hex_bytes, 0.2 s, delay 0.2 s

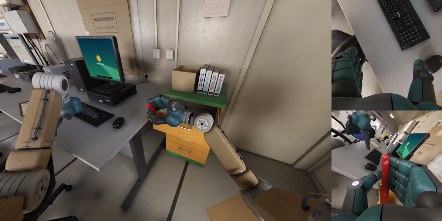R -66 318 499, -87 6 50, 38 -57 73, 16, tips 0 -26 180, 43 16 183, 14 16 183, -14 16 183, -43 16 183. L -495 375 473, -32 89 33, 79 7 61, 156, tips 0 97 180, 43 -93 183, 14 -93 183, -14 -93 183, -43 -93 183. Head -20 33. Camera 515, 0 55 83, 100 0 0

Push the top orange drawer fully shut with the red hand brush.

6D59358307F580679BFDF8008008008008008008008008008008008008008008007FF8037FB800800800000800800800800800800800800800800800800800800800800800
